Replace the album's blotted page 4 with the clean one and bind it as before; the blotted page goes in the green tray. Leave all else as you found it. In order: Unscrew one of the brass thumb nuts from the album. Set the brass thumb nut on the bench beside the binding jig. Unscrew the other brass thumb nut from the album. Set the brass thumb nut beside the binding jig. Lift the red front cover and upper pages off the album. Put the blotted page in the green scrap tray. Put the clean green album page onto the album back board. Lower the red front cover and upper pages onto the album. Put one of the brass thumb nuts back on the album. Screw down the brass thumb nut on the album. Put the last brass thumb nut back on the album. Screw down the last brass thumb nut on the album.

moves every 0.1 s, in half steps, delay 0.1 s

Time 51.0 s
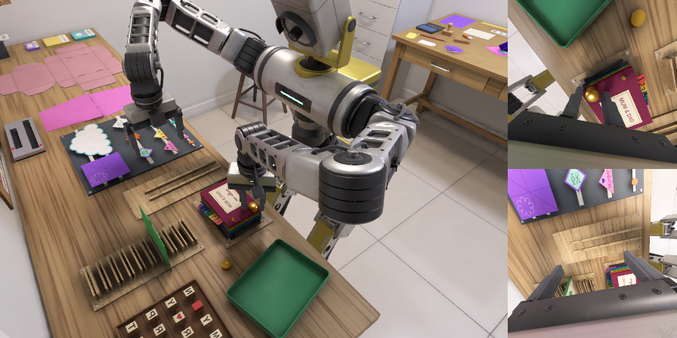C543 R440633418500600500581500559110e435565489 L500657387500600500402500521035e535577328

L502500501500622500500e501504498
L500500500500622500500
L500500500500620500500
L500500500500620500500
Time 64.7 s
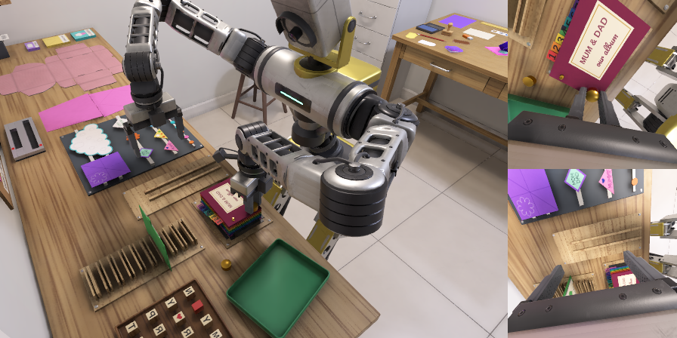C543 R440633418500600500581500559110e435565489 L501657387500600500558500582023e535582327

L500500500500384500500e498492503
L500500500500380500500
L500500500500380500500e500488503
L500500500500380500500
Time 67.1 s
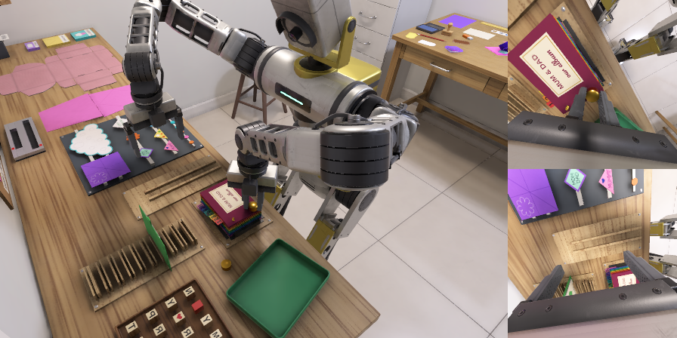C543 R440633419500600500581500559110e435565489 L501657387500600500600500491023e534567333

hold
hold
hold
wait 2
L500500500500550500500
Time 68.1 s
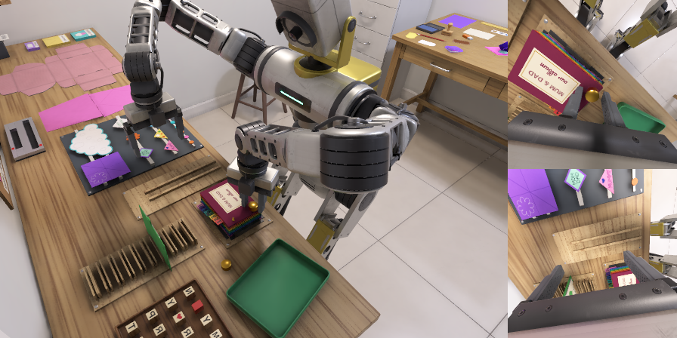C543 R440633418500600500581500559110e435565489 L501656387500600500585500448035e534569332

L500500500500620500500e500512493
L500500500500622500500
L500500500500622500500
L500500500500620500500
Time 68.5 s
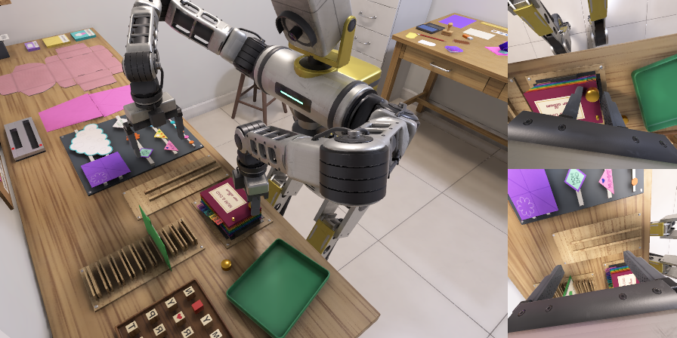C543 R440633419500600500581500559110e435565489 L501656387500600500512500401035e534572330

L500500500499620502500e501508496
L500500500500620500500
L500500500500620500500
L500500500500620500500e502510494
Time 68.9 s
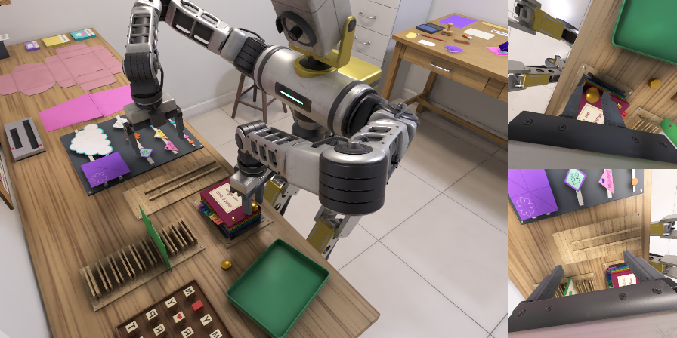C543 R440633419500600500581500559110e435565489 L501656387500600500430500429035e535575329

L500500500500620500500
L500500500500620500500
L500500500500620500500e502506497
L500500500500622500500
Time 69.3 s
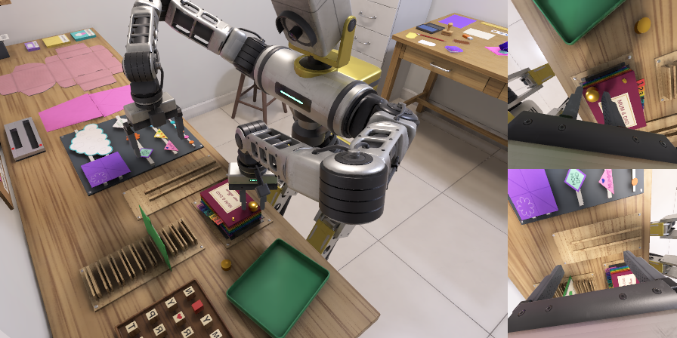C543 R440633419500600500581500559110e435565489 L501656387500600500400500510035e535578328

L500500500500622500500
L500500500500620500500
L500500500500620500500e500502500
L500500500498620499500
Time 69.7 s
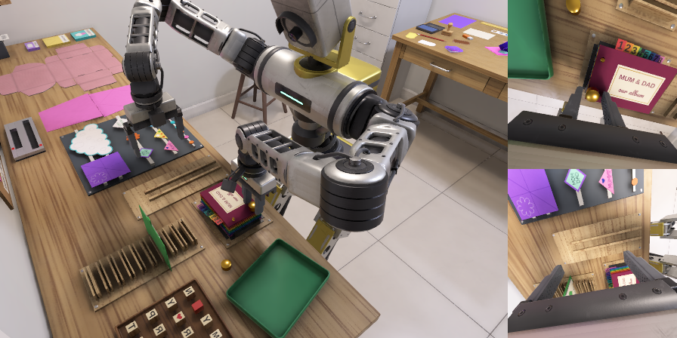C543 R440633419500600500581500559110e435565489 L501656387500600500437500577035e535580327

L500500500498620499500
L500500500500620500500
L500500500500612500500e501508496
L500500500500572500500
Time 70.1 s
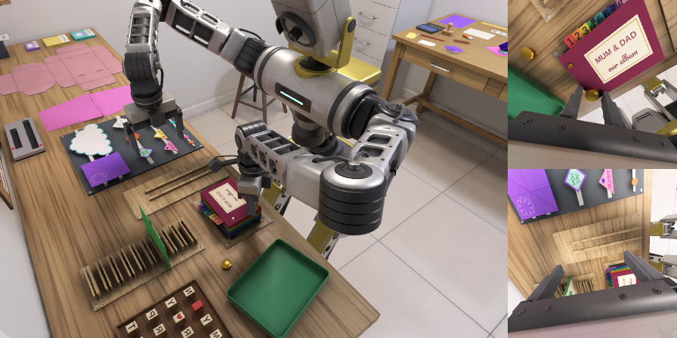C543 R440633419500600500581500559110e435565489 L501656387500600500531500595035e535582327

L500500500500526500482
L500502500500504500500
L500500500
hold
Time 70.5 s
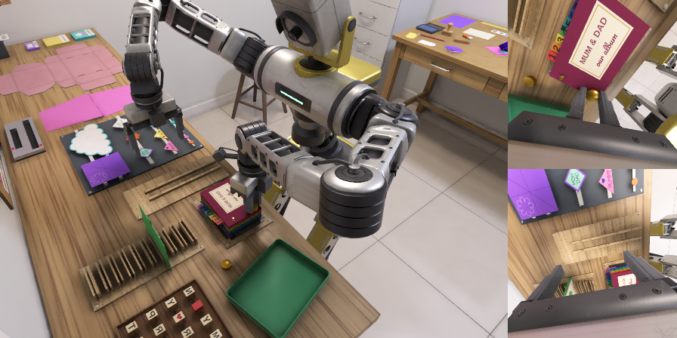C543 R440633419500600500581500559110e435565489 L501656387500600500560500580023e535582327

L500500500500492500493
L500500500500450500504
L500500500500404500500e500490503
L500500500500384500500
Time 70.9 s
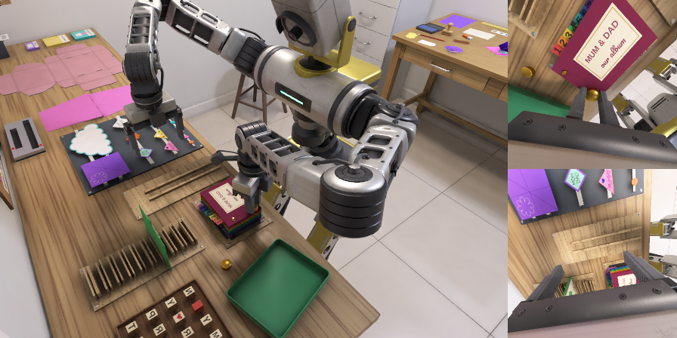C543 R440633419500600500581500559110e435565489 L501656387500600500538500593023e535582327

L500500500500380500500
L500500500500380500500e499488504
L500500500500380500500
L500500500500380500500
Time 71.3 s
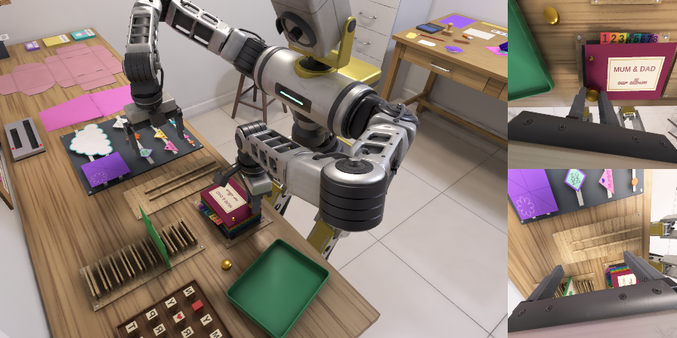C543 R440633418500600500581500559110e435565489 L501656387500600500452500588023e535580327

L500500500500378500500
L500500500500378500500e499486504
L500500500500380500500
L500500500500380500500
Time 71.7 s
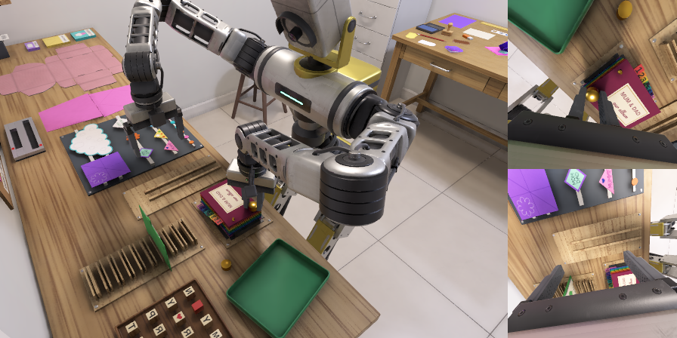C543 R440632418500600500581500559110e435565489 L501656387500600500401500517023e535578328

L500500500500380500500
L500500500500380500500e498486506
L500500500500378500500
L500500500500378500500
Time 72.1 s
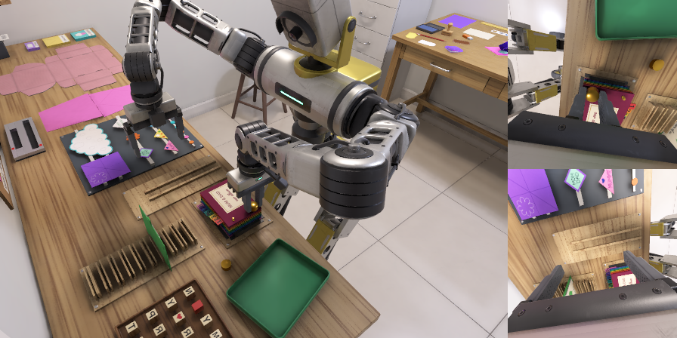C543 R440633418500600500581500559110e435565489 L501656387500600500425500434023e535576329

L500500500500380500500e501484506
L500500500500380500500
L500500500500380500500
L500500500500380500500e500484507
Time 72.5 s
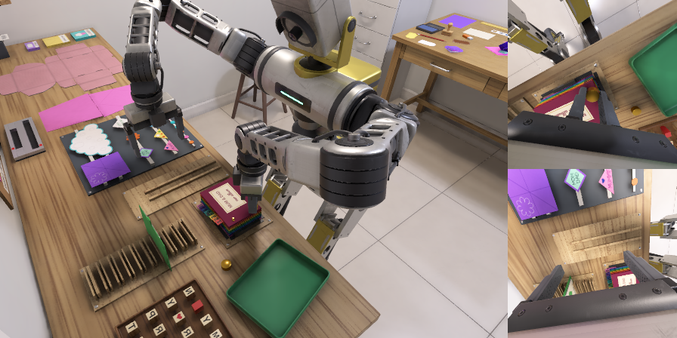C543 R440633419500600500581500559110e435565489 L501656387500600500494500400023e535573330

L500500500500380500500
L502500501500378500500
L500500500500378500500
L500500500500380500500e499478512
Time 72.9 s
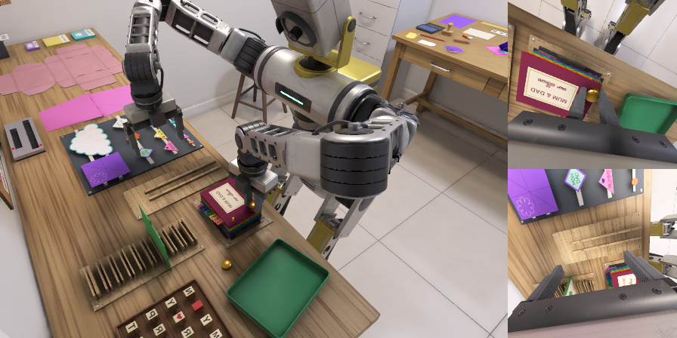C543 R440633418500600500581500559110e435565489 L501656387500600500581500442023e535570332

L500500500500388500500
L500500500500430500500
L500500500500474500500
hold
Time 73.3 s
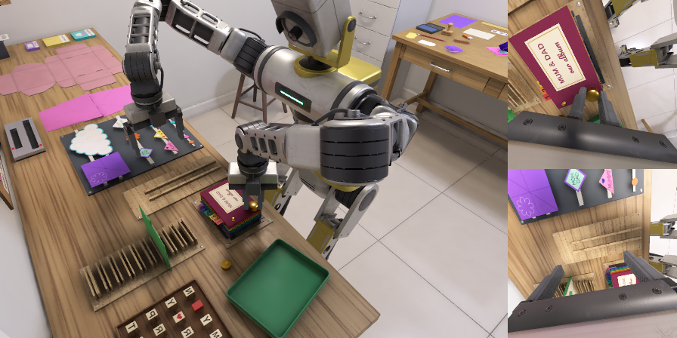C543 R440633419500600500581500559110e435565489 L501656387500600500600500502023e534566334

hold
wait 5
L500494500
L500488500
hold
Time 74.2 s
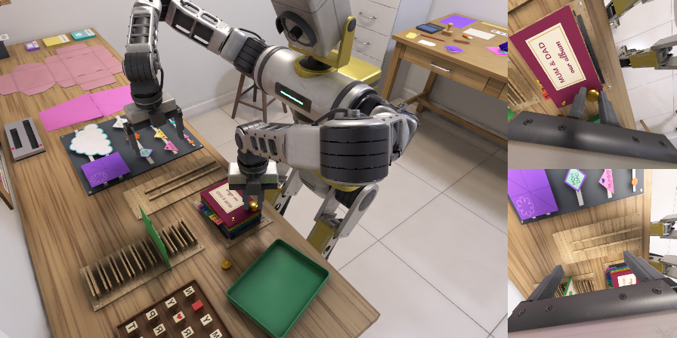C543 R440633418500600500581500559110e435565489 L501656387500600500600500503023e534566334

hold
hold
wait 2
L500486500
L501474498500504500500
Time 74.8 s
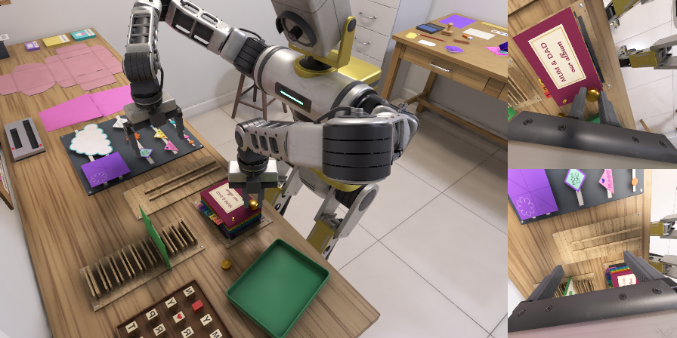C543 R440633419500600500581500559110e435565489 L501655387500600500600500503023e535565334

L499470492500522500500
L497472480500544500500
L495482464500572500500
L495494451500594500500
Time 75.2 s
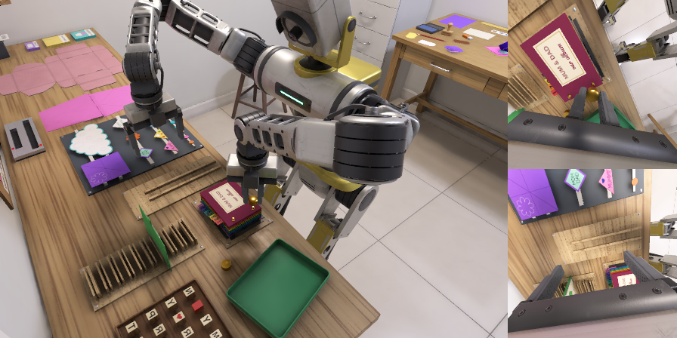C543 R440633419500600500581500559110e435565489 L500649385500600500599500486023e539564332

L492500444500604500500e536530470
L492502441500606500500e538524474
L492510441500608500500
L491520446499608502500
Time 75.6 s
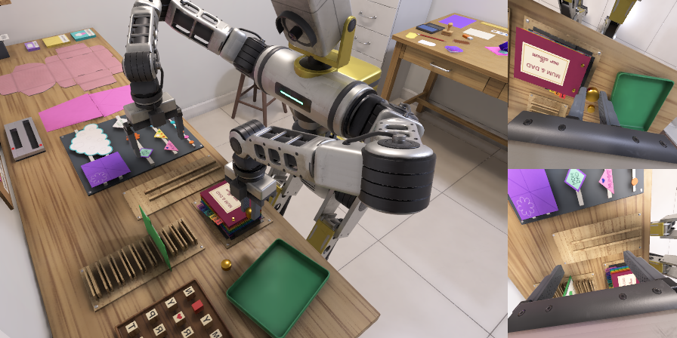C543 R440633418500600500581500559110e435565489 L499648374500600501564500423023e547570325

L494532458499606502500
L497544470497606500500
L498554486500606500500e493532492
L498558496500604500500e488528496
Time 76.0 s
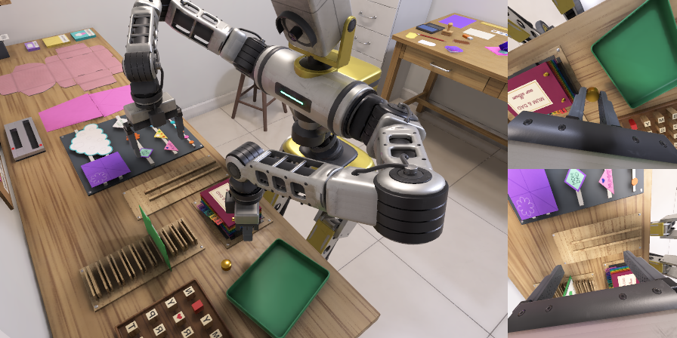C543 R440633419500600500581500559110e435565489 L498655364500600500490500400023e551579321

L498554499500586500500
L500548500500562500500
L500536500500532500500
L500526500499510502500
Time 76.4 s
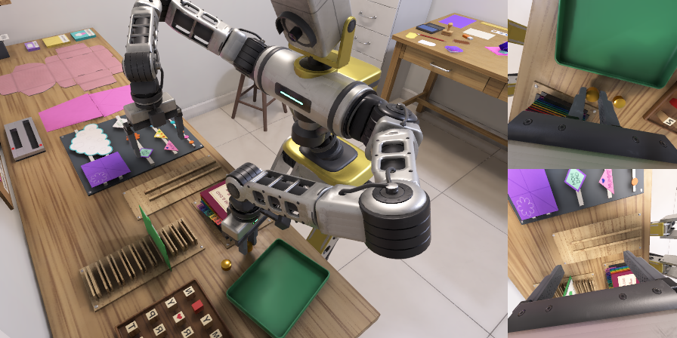C543 R440633419500600500581500559110e435565489 L498667364501600500434500425023e548585320

L500512500
L502504501500500500521
hold
hold
